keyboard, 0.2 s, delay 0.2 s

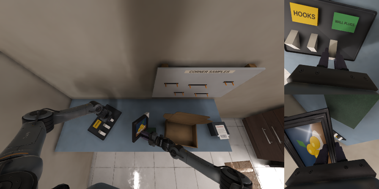R 3 880 85, -85 37 38, -4 67 -74, 26. L -304 949 227, 0 100 0, 49 0 87, 22. Base. Head 15 63. Camera 1007, 0 89 45, 100 0 0

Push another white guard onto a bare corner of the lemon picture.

R> x26 L> d37 r46 s12 i1 e16 l4 x2
